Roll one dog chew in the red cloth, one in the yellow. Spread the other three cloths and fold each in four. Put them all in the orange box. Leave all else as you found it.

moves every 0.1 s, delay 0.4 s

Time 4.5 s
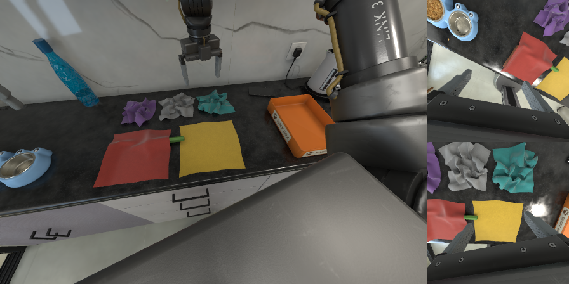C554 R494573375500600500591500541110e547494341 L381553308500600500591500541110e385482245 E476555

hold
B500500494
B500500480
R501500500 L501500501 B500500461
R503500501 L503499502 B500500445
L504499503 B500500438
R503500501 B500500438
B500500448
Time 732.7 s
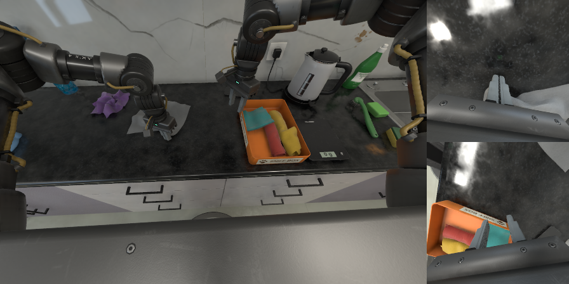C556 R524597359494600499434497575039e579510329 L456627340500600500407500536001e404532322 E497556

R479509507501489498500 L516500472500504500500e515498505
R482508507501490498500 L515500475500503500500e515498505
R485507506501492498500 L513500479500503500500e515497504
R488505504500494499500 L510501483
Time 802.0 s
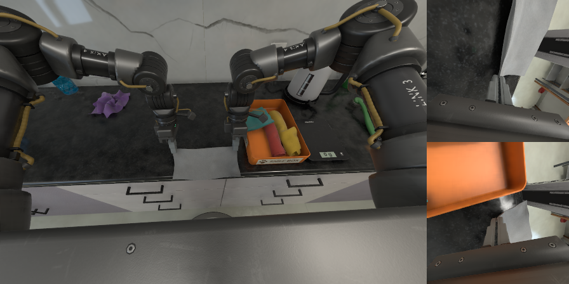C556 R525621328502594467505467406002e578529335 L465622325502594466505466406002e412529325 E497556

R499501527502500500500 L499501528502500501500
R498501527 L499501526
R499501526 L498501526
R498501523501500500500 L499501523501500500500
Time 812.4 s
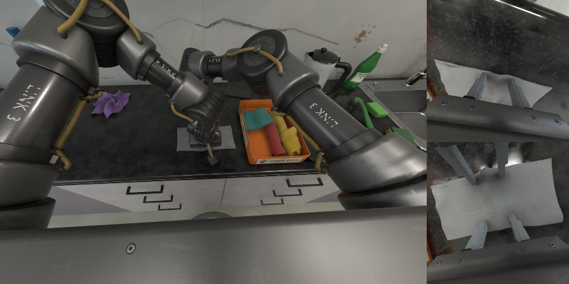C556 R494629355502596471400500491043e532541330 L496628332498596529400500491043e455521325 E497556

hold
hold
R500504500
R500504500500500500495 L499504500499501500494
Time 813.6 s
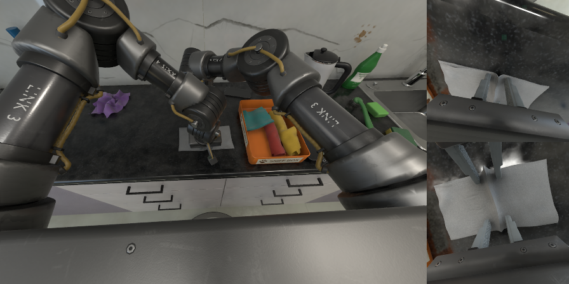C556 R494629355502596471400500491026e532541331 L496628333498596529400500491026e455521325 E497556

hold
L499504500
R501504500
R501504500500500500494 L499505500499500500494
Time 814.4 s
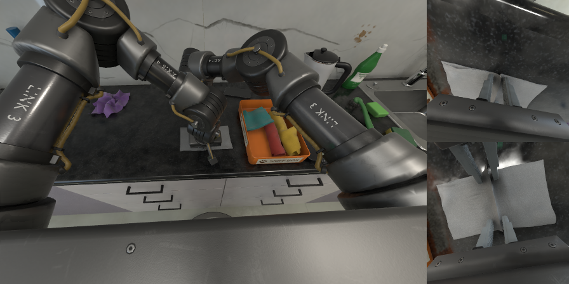C556 R494629355503596471400500491015e532541330 L496628332498596529400500491016e455521325 E497556

R501504500499500500492 L499505500500500500492
R501505500
hold
hold
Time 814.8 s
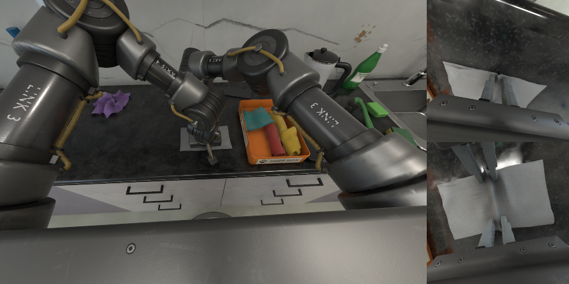C556 R494629355502596471400500491006e532541331 L496628333498596529400501491007e455521325 E497556

L499504500
hold
hold
R501504500 L499505500
hold
hold
hold
R500505500 L499504500
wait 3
L500505500
R501504501
hold
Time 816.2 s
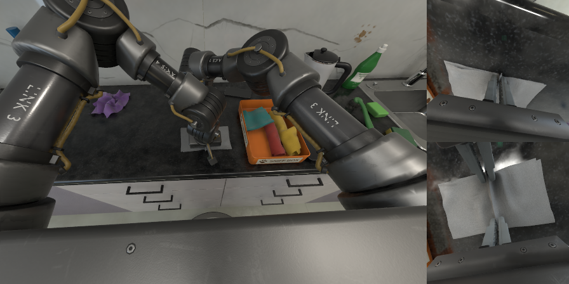C556 R494629355502596471400500491006e532541331 L496628333498595530400501491007e455521326 E497556

R501505500
hold
L499504500
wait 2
R500504501 L499505500
hold
R501505500500500500495
hold
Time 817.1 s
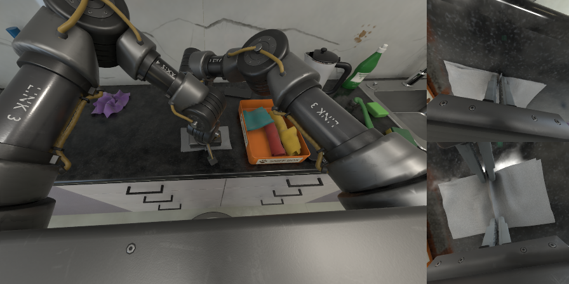C556 R494629355502596471400500491006e532541331 L496628332498595530400501491007e455521325 E497556

hold
R500505501
hold
hold
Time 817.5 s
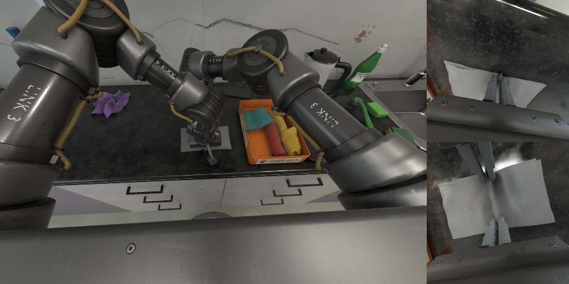C556 R494629355502596471400500491004e533541331 L496628333498595530400501491007e455521326 E497556

hold
hold
hold
R500504501
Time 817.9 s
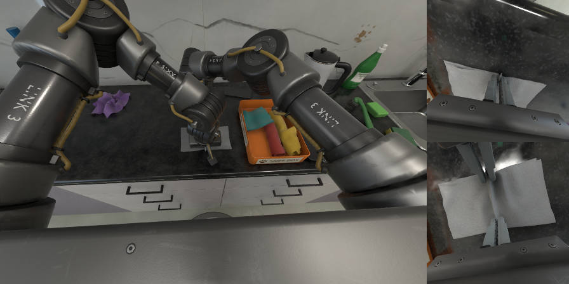C556 R494629355502596471400500491004e532541331 L496628333498595530400501491007e455521326 E497556

hold
R500505501
hold
L499504500
hold
L499505501
hold
hold
hold
L499504500
hold
L499505500
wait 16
L500501501500500500500
hold
hold
L500502501499500500495
hold
L500500501500500500500
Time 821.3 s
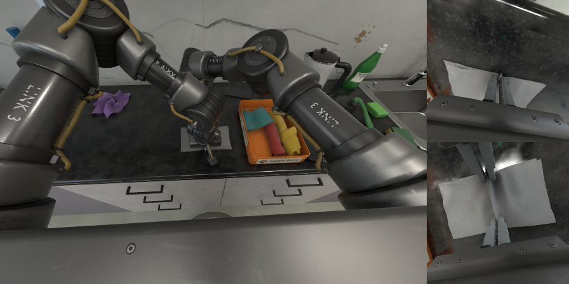C556 R494629355502596471400500491004e532541331 L496628333498595530400501491006e455521325 E497556

hold
hold
hold
L500501500500500500510
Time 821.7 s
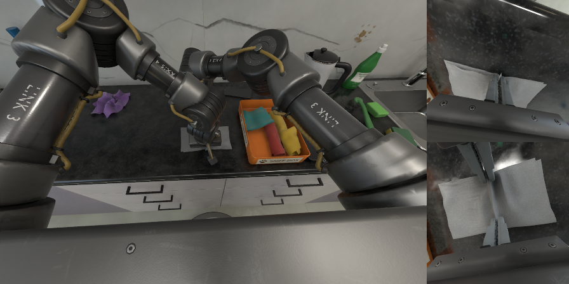C556 R494629355502596471400500491004e532541331 L496628333498595530400501491004e454521325 E497556

L500501500500500500509
hold
hold
hold
hold
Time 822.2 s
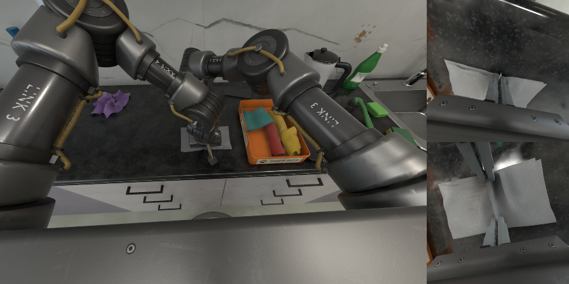C556 R494629355502596471400500491004e532541331 L496628333498595531400501491009e455521325 E497556

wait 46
L500501501500500500493
L500501501500500500493
L499501501500500500493
hold
hold
hold
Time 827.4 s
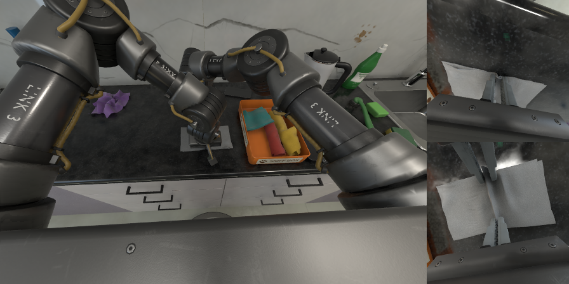C556 R494629355502596471400500491004e532541331 L496628332498595531400501491005e455521325 E497556

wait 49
L500501501499500500500
L500502502498500501500
hold
hold
hold
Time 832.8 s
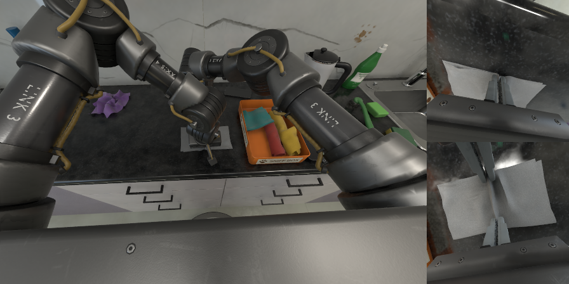C556 R494629355502596471400500491004e532541331 L496628332498595530400501491005e455521325 E497556

R500501501 L499501501
R500498501 L499500501
R500494500 L499496500
R500490500 L500492500
R500487500 L500489499
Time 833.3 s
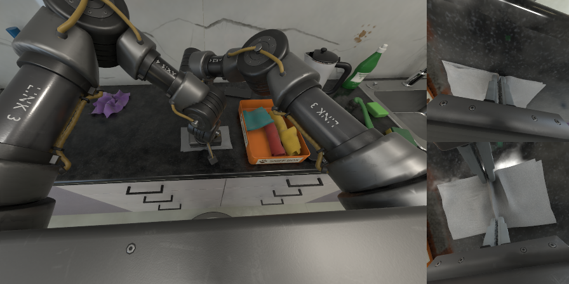C556 R494628355502596471400500491004e532541331 L496628333497596529400500491005e455521325 E497556

R500487499 L500488499
R500486499e499485497 L500486500
R500484500 L500484500500501500500
R501481500 L500481500
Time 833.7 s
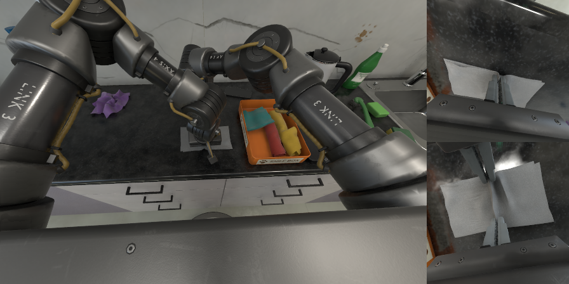C556 R494625355502596471400500491004e533538330 L496626332497596529400500491005e454519324 E497556

R501480498500501500500 L499480498500502500500
R501480498500502500500 L499480498500502500500
R500480498500503500500 L498480498500503500500
R501480497499505500500e507482498 L498481498499505500500
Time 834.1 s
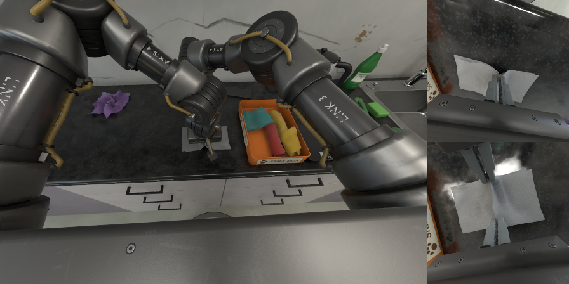C556 R494619355502596471400500491004e534533329 L496620332498596529400500492005e452514323 E497556

R502480496499508500500e511481499 L497481497499508500500
R505480494498511499500e517481500 L495480495498511500500
R506480492498514500500e522484503 L494480493498514499500
R506481491498515500500e525487504 L494481492497516499500
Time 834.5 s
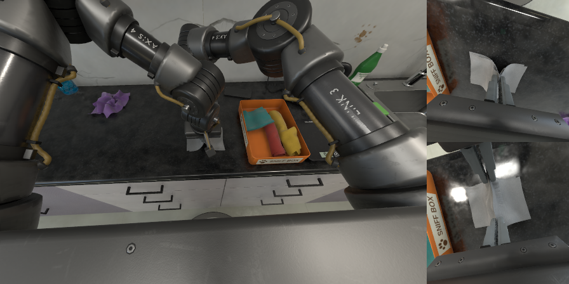C556 R494611354501596471400500496004e536527329 L495612331499596529400500496005e449508320 E497556

R505483491497516500500e525490504 L493483493497516499500
R505486492497514499500e520489501 L494485494498514500500
R504488494498511499500 L495489495499511500500
R502493496499507499500 L497493497499507500500
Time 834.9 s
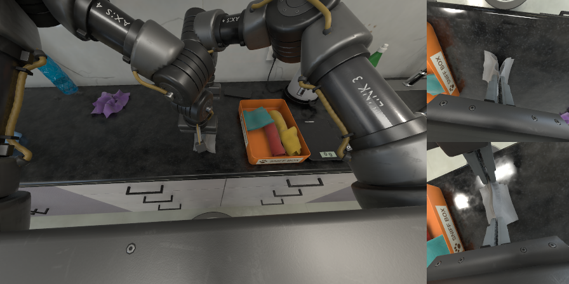C556 R496603351496595469401501513004e544520330 L493604329505596526401501514005e440502318 E497556

R501497498499503500500
hold
hold
R500500500
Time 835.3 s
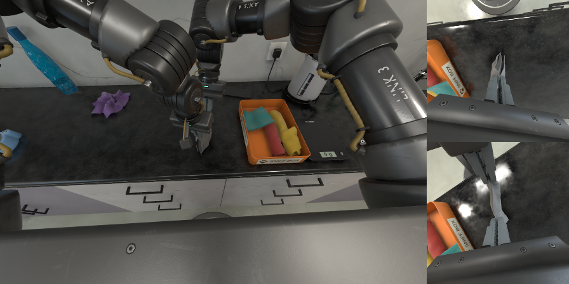C556 R498599349493594467404502528004e550517330 L491599327509597523404502529005e434499316 E497556

hold
L500500499
L500499498
hold
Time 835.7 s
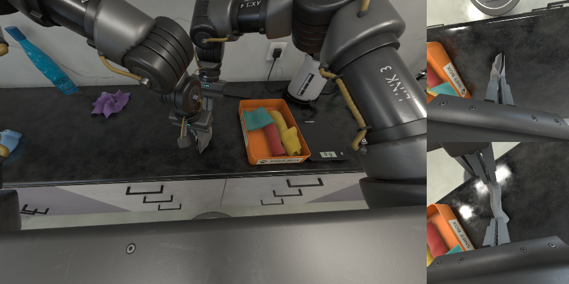C556 R498599349492594467404502528004e550517330 L491599327509597523404502529005e433499316 E497556

hold
L500500499
hold
hold
